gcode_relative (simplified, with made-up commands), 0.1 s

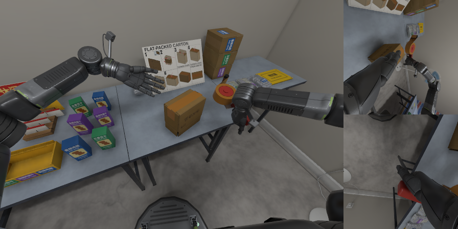R 437 -439 889, 3 -88 -47, 20 46 -86, 0, tips 65 96 79, 22 50 78, 5 37 73, -12 36 69, -29 45 69. L 496 6 1118, -57 -82 7, -52 43 73, 30, tips 55 -104 74, 27 -144 97, 5 -153 102, -20 -148 94, -43 -124 83. Base. Head -6 46. Camera 96 -10 1373, 66 -7 -75, -11 -99 0

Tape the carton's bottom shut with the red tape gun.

T1 G91 G1 X-2.6 Y-9.9 Z-16.0 A-1.2 B2.8 C1.3 S0.0
T2 G91 G1 X0.2 Y4.8 Z1.9 A0.0 B0.0 C0.0 S29.7
